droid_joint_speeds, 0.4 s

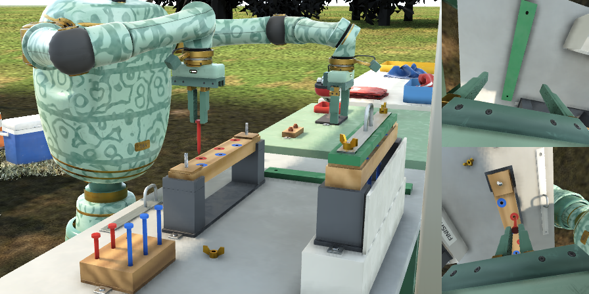R joints 100 33 -81 111 -127 121 -65, 440 -115 231, -1 1 -100, -98 -20 0, 14. L joints 104 39 -95 71 129 -107 78, 600 291 190, 0 -1 -100, 21 -98 1, 110. Torso joints 286. Base. Camera 1234 -1134 486, -57 79 -24, 81 58 0

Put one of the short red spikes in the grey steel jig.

[-0.26, 0.00, -0.11, -0.01, -0.14, -0.24, 0.09, 1.00, 0.00, 0.00, 0.00, 0.00, 0.00, 0.00, 0.00, 0.00, 0.000, 0.000, 0.000, 0.000]
